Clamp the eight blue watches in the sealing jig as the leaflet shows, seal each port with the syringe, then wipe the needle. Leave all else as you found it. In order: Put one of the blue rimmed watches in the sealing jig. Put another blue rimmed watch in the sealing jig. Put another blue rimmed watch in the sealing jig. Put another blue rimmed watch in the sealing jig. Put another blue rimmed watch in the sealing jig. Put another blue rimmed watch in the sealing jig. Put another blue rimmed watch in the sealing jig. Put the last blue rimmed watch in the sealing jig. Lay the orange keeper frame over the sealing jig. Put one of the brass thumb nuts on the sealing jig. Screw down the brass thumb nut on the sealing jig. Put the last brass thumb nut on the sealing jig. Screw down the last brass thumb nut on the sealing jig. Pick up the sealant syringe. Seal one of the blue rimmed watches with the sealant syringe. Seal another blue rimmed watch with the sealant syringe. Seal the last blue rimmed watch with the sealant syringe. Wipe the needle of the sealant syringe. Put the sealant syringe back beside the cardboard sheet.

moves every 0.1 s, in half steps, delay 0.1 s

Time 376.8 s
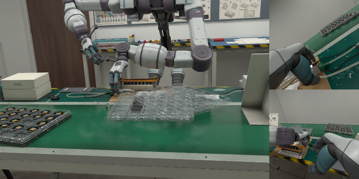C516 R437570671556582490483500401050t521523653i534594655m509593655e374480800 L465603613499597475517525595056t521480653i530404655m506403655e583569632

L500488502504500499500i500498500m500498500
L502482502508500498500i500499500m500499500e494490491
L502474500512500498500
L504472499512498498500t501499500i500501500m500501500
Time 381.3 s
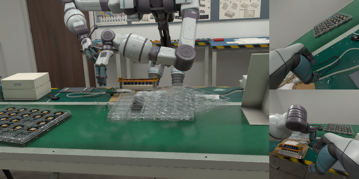C516 R437570671556582490483500401050t521523653i534594655m509593655e374480801 L445591622500600499513501599038t522471653i530413654m506413654e560567634

Li500502500m500501500
Lt499500500m500501500
Lt500498500i500502500m500502500
L500504502502500500500t500497499m500501500
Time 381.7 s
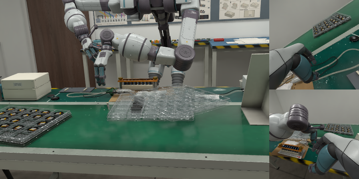C516 R437570671556582490483500401050t521523653i534594655m509593655e374480800 L445591622500600500513500599032t521468653i530416654m506416654e559568635

L499508504504500499500t500499500i500501500m500501500
L499514506508500498500t500497500i500503500m500503500
L499518506510500500500t500499500i500501500m500501500
L499520506510500500500t500494498i500504499m500502499
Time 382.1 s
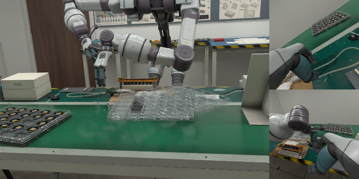C516 R437570671556582490483500401050t521523653i534594655m509593655e374480801 L445593623501600504513496599027t522466653i530419654m506419654e559568635

L499520506510500498500t500498500i500502500m500502500
L500522508510500498500t499497500i500504500m500504500
L499526506
L501530504504500499500t500497500i500503500m500503500
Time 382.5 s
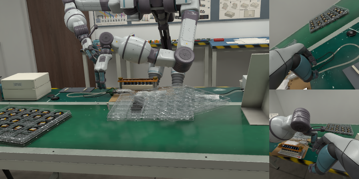C516 R437570671556582490483500401050t521523653i534594655m509593655e374480801 L444598625502599511513489599020t521462653i530422654m506422654e559571638

L500530500i500501500m500501500
L500526500t500501500
L500520500e506504501
L500516502t500497500i500502500m500501500e506502499
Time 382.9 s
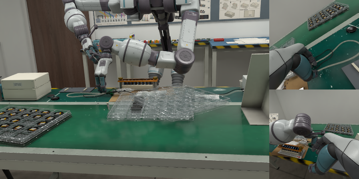C516 R437570671556582490483500401050t521523653i534594655m509593655e374480801 L444603625502599512513488598017t521461653i530424654m506424654e559573640

L500512500t501492498i500505498m500502499
Lt501489497i500507498m500503499
hold
Lm500502500
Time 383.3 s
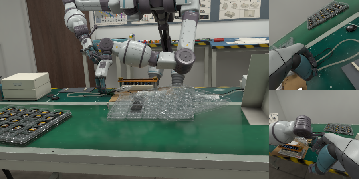C516 R437570671556582490483500401050t521523653i534594655m509593655e374480801 L444605625502599512513488598004t522452651i530430653m506427653e560573639

Lt500499500
Lt499509503i500494502m500496502
hold
Lm500495502
